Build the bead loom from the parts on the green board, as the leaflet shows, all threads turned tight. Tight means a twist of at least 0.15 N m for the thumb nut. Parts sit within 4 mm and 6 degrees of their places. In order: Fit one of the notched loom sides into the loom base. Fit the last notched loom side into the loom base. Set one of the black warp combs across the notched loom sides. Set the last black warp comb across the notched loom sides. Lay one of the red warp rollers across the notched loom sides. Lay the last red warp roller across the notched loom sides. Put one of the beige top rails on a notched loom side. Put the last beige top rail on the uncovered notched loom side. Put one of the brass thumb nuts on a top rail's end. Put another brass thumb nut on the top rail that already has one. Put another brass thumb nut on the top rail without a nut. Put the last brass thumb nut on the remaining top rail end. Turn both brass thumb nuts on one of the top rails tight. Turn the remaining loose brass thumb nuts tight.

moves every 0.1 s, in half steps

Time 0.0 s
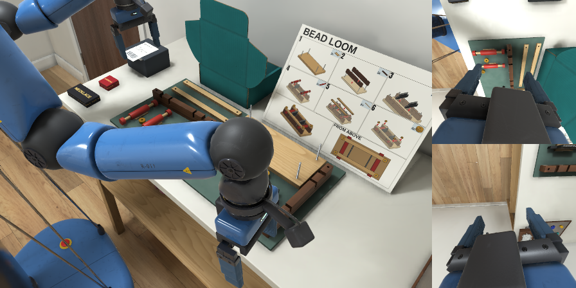C543 R507631324511599496557497582094e429595355 L438631486510600498584493554094e360598466

R500500500500500500460 L500500500500500500460
R498500506500502500460 L499500502500502500460
R496500514503508499460 L498498503500506500460
R490498529504516498460 L497498505501514498460
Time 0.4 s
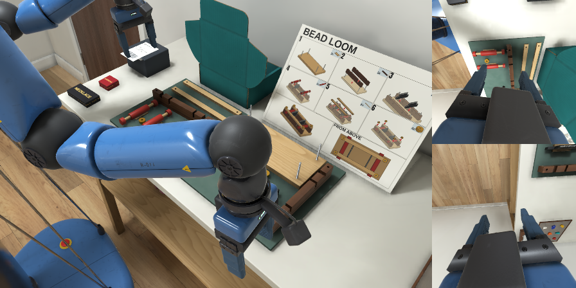C543 R507631326511599496561496579064e429595355 L438631486510600498586493551065e360598466

R486498546505524496465 L494498508499524497463
R481500560508530496500 L494498513499530497500
R480500569511534495500 L494498513501534496500
R479500570512536496500 L494498513502534497500
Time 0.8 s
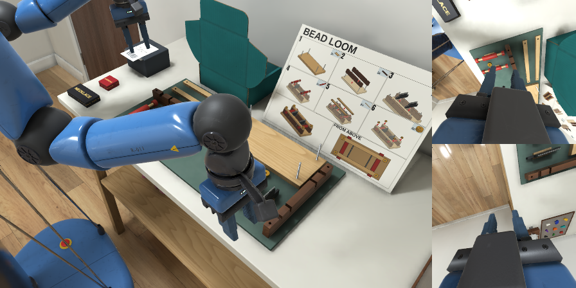C543 R503631340514599499578489562036e423598360 L436630489511599495595490530036e358598467

R479500570512536496500 L494498513502534497500
R480500569511536498500 L494496513502536494500
R480500569511536498500 L494498513502536494500
R480498569512536496500 L494498513502536497500
